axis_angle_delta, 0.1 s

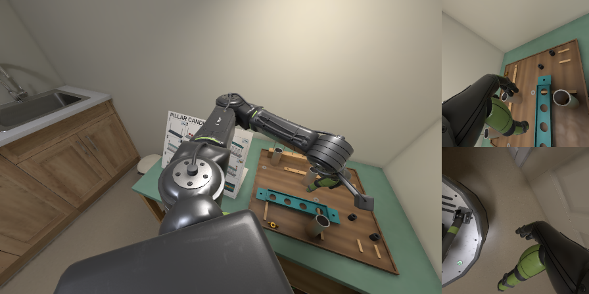R 123 -333 437, -71 23 -67, 61 -28 -74, 96, tips 15 -12 123, 21 106 124, 4 106 125, -13 107 122, -28 104 102. L 434 243 1013, 1 18 -98, -100 3 0, 62, tips 15 -8 125, 24 -85 126, 6 -85 126, -10 -40 66, -21 -39 60. Base. Head 73 42. Camera 46 80 1427, 22 71 -67, 96 -29 0

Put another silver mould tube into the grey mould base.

right position: 0.0 0.0 0.0; thumb: 0.0 0.0 0.0; index: 0.0 0.0 0.0; ring: 0.0 0.0 0.0
left position: -0.8 -4.4 -2.6; rotation: 0.11 -0.03 -0.99 7.3; gripper: 6.3; thumb: 0.0 0.0 0.0; index: 0.0 -0.1 0.0; middle: 0.0 -0.1 0.0; ring: 0.0 0.0 0.0; little: 0.0 0.0 0.0
base: 0.0 0.0 0.0
